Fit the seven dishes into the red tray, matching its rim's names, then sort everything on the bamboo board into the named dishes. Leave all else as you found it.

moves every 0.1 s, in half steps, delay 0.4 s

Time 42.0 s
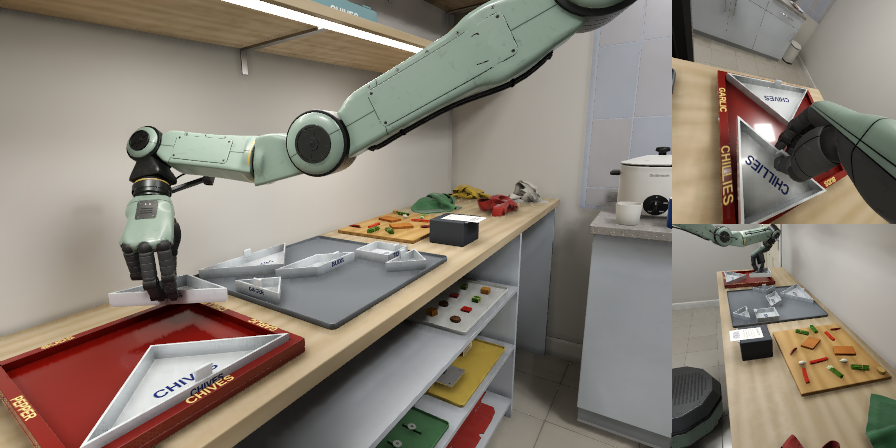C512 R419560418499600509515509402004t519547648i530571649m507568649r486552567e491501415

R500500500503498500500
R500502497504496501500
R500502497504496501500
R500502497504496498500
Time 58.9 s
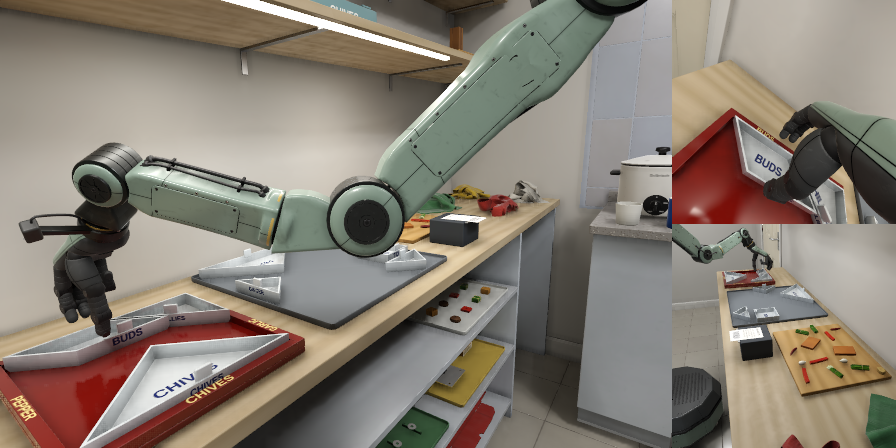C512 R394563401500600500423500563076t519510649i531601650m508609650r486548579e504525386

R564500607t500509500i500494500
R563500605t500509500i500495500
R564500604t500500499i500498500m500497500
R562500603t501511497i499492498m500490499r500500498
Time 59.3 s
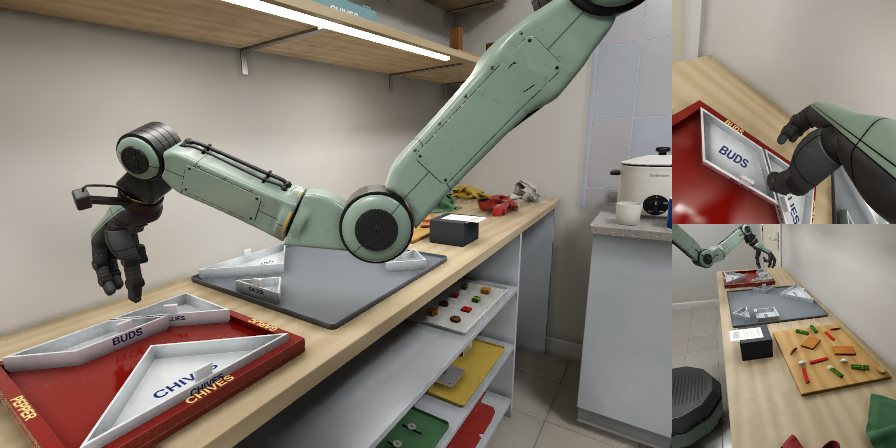C512 R403558418500600500423500563057t520522649i531587650m508610650r486548579e509529392

R561500604t500501500i500498500m500498500r500500501
R563502605m500497500
R564500604t499498501m500497500
R564500604t500501500m500491500
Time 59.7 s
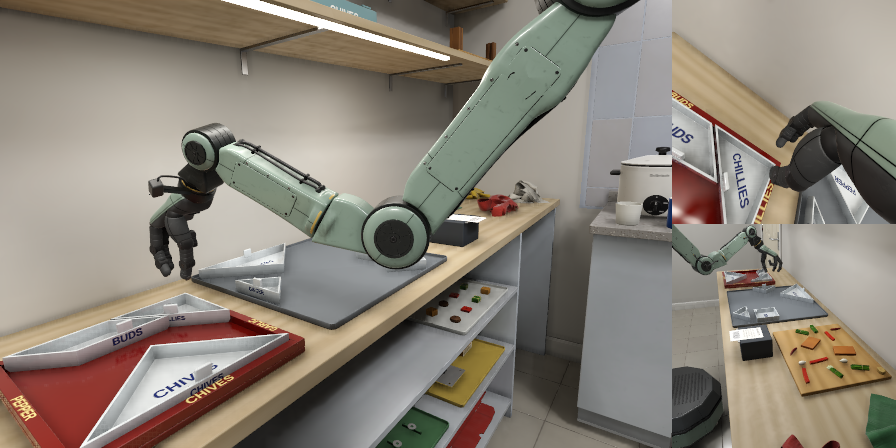C512 R418558441500600500423500563046t520529649i531581650m508608650r486548579e518535402

R564500604m500490500
R563500605t500501500m500489500
R562500603m500489500
R559504596m500489500
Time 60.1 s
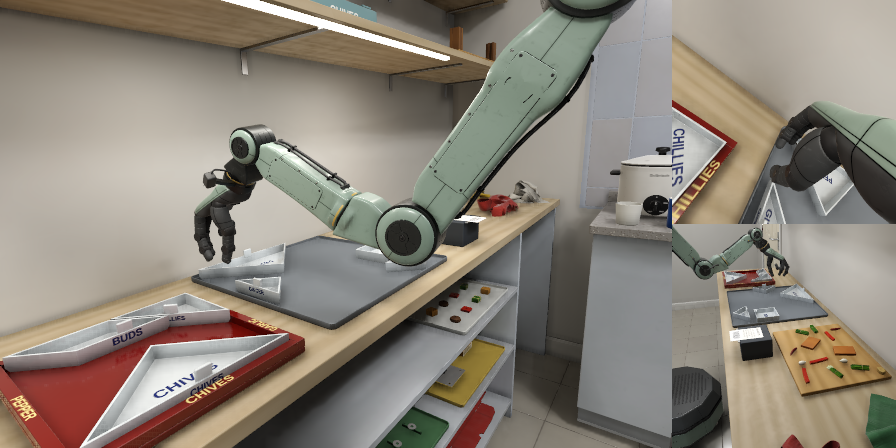C512 R432558464500600500422500563040t520532649i531579650m508602650r486548580e525538411

R550512585t500499500
R533524558t501513497i499494498m500496498r500500498
R516534529t500499500i500501500m500499500r501500500
R507524510502502501500t500498500i500501500m500497500
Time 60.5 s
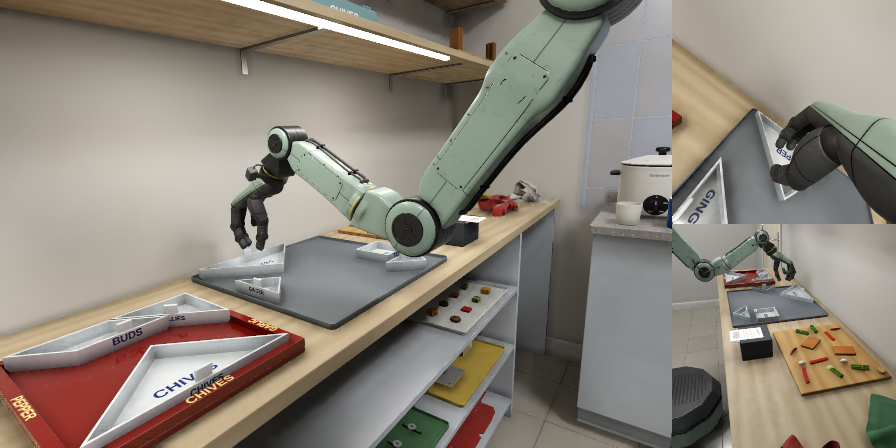C512 R444558485500600500422500563032t520533648i531579650m508590650r486548580e531537421

Rt500502500i500499500m500496500r500500499
Rt500498501i500501501m500500501r499500500
Ri500501500m500500501
Rm500500501r500500501
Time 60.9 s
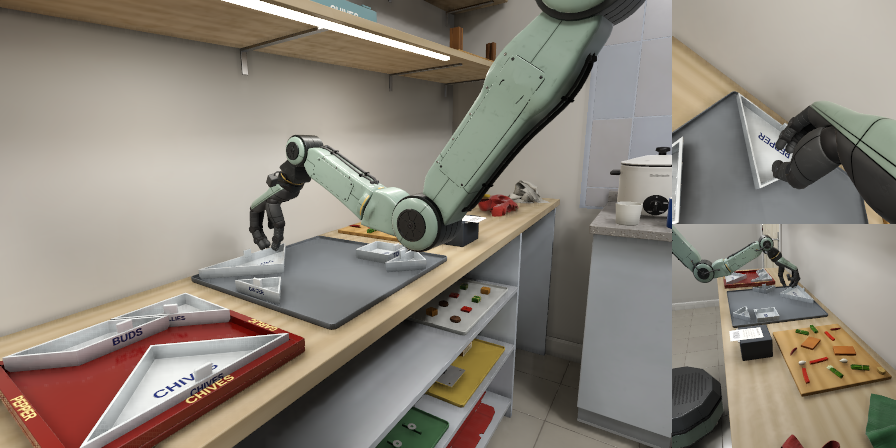C512 R452564498501600500423501563024t520537648i530577649m508582649r487548579e535537427

hold
R500500497
hold
R498500499
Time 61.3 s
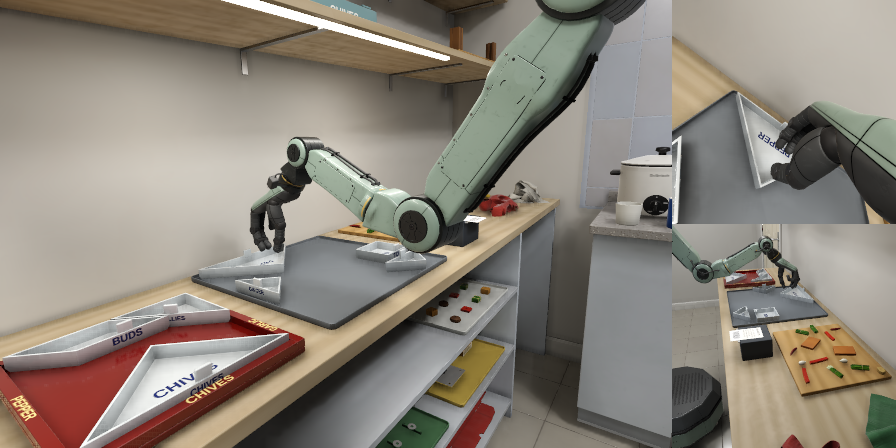C512 R452564498500600500423500564026t520535649i530578650m508581650r486548579e536537426

hold
hold
hold
R500520500
R500542500
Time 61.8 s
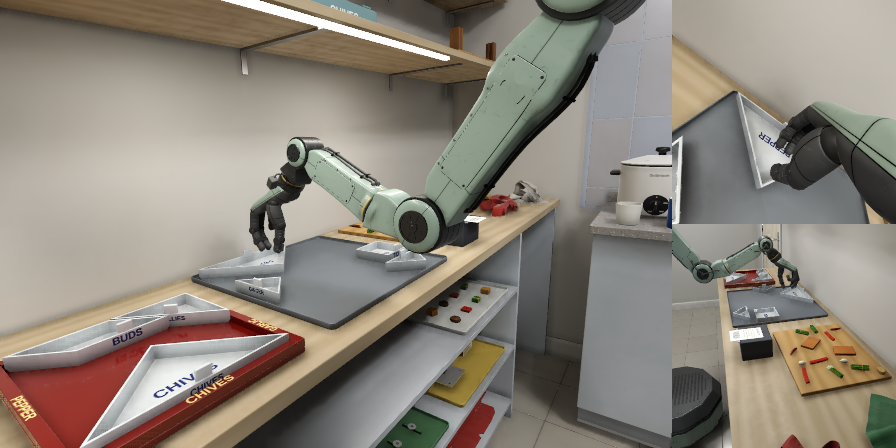C512 R452564498500600500423500564027t520533649i530579649m508580650r487548580e536537426

R501548498
R502542497
R511524491
R520510482
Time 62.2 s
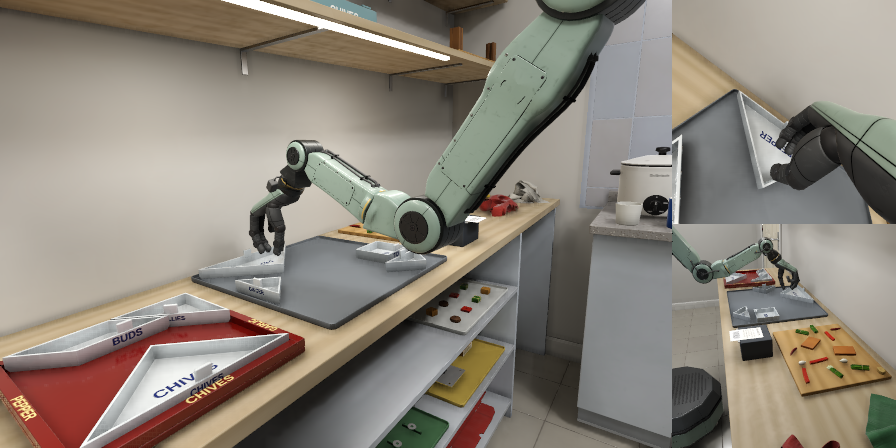C512 R452567498500600500423500564027t520533649i530579649m508580650r487548580e536538426

R524504480
R523500482t499497500
R516490487
R510480493
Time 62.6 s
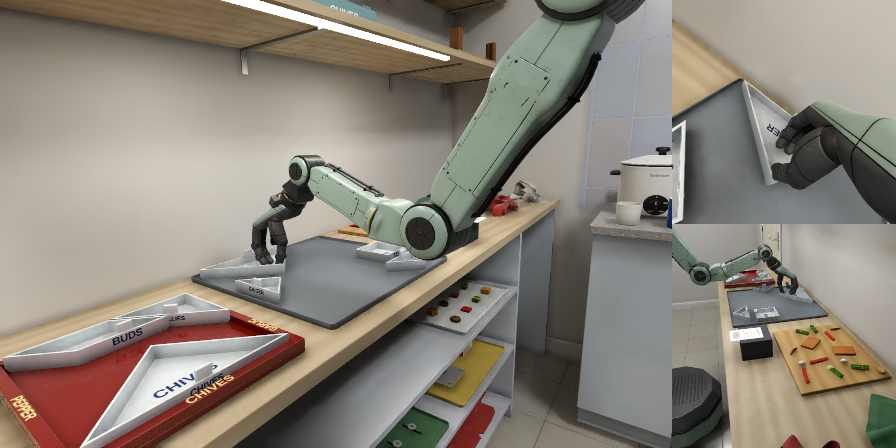C512 R453574497500600500423500564025t520535649i530579649m508580650r487548580e538540423

R499462502498500499500t500498500
R487448511495500497500
R465458529491500491500
R447478543489500485500t500501500
